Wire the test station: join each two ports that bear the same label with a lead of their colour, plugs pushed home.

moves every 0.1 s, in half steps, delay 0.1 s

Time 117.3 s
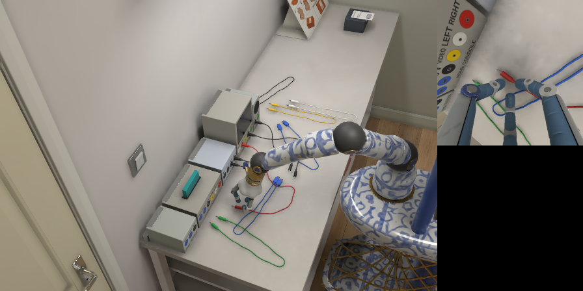C545 R489854527474596510590528467021t500482647i516509646m484509646e569748498

R491526502
R498516501
R500510500
R500508500
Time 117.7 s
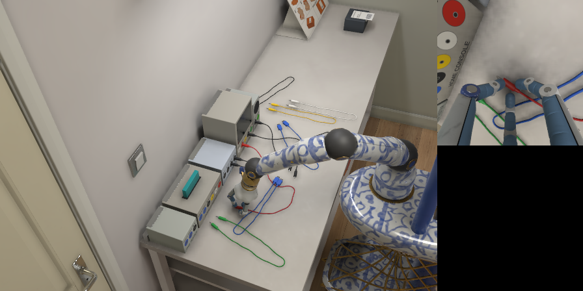C545 R486860527475596510590527465021t500482647i516509646m484509646e564753498

R497508500500500497500
R496508501499500496500
hold
Rt500497501
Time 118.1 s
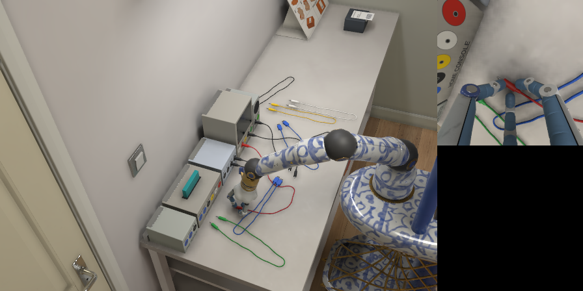C545 R485860527475596510590527465020t500483646i516509646m484509646e564754498

hold
Rt500496502
Rt500496502
hold
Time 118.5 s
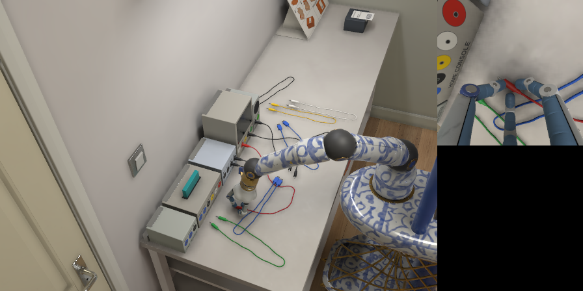C545 R485860527475596510590527465020t500483645i516509646m484509646e564754498

R498506501499500496500t500495503
Ri500500501m500500501
R497506503
R497506503497500497500t500496502
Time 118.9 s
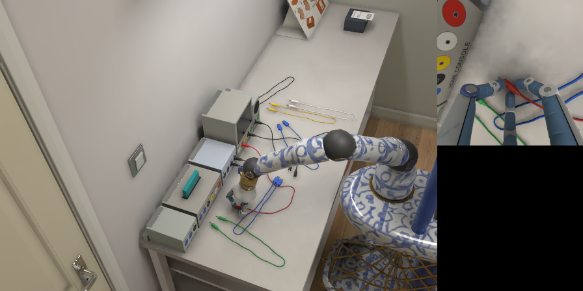C545 R485860527477597509590525465021t500482646i516509647m484509647e563754498

R498506501
hold
Rt500502500m500501500
Rt500503499i501501500
